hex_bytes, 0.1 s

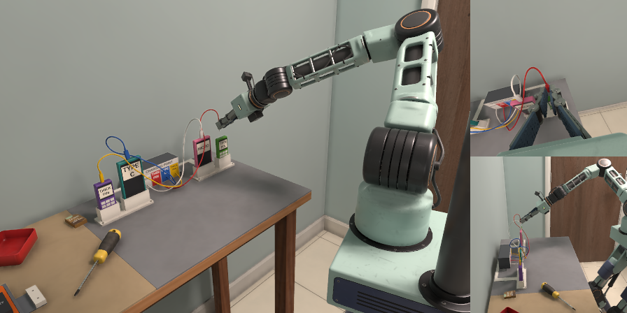R -57 409 1177, -59 58 56, 70 1 71, 8. Camera 574, -2 41 91, 100 4 0

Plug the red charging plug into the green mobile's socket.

800800800800800800FFF
